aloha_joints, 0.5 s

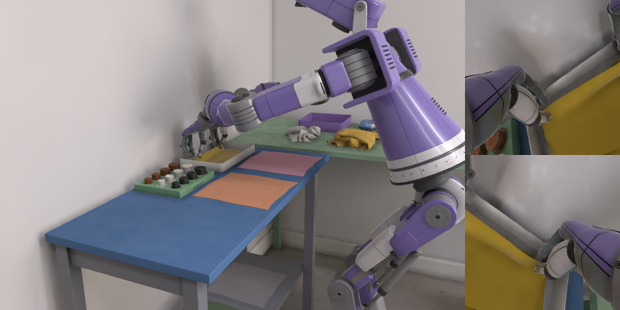R joints 91 21 -68 63 40 -58 38, 688 -94 30, 0 0 -100, 99 11 0, 1, tips 16 38 123, 21 53 126, 4 55 125, -12 49 122. L joints 94 24 -74 72 38 -65 55, 670 93 45, 0 0 -100, -100 -3 0, 16, tips 15 -32 125, 21 -62 126, 4 -64 126, -12 -62 122. Torso joints 411. Base. Camera -249 1374 484, 49 -83 -27, -86 -50 -2
[1.639, 0.411, -1.298, 1.257, 0.662, -1.127, 0.957, 0.16, 0.015, -0.032, 0.125, 0.021, -0.062, 0.126, 0.004, -0.064, 0.126, -0.012, -0.062, 0.122, 1.583, 0.361, -1.184, 1.107, 0.702, -1.010, 0.668, 0.01, 0.016, 0.038, 0.123, 0.021, 0.053, 0.126, 0.004, 0.055, 0.125, -0.012, 0.049, 0.122, 0.411, 0.000, 0.000, 0.000]

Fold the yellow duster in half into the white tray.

[1.605, 0.481, -1.293, 1.452, 0.622, -1.217, 1.045, 0.16, 0.015, -0.031, 0.124, 0.021, -0.062, 0.125, 0.004, -0.063, 0.125, -0.012, -0.062, 0.122, 1.583, 0.360, -1.184, 1.106, 0.702, -1.010, 0.668, 0.00, 0.016, 0.050, 0.119, 0.021, 0.045, 0.122, 0.004, 0.052, 0.124, -0.012, 0.050, 0.122, 0.411, 0.000, 0.000, 0.000]
